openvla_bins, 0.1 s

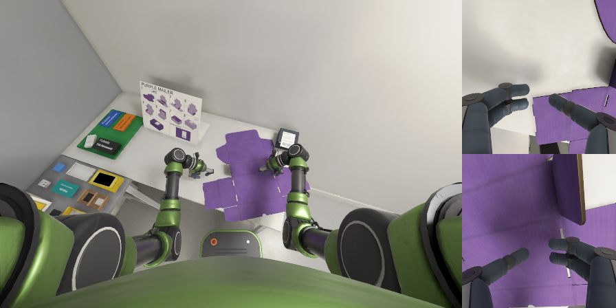R 213 110 937, -10 50 86, 99 2 11, 27, tips 0 -22 130, 12 21 131, -12 22 131. L -157 122 930, 11 50 86, 99 -8 -8, 27, tips 0 22 129, 12 -21 131, -12 -22 131. Base. Head 0 60. Camera 906, 0 -50 -87

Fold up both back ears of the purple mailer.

137 126 130 135 126 121 54 128 128 128 128 128 128 128 128 128 144 130 127 132 125 126 54 128 128 128 128 128 128 128 128 128 128 128 128 128 128
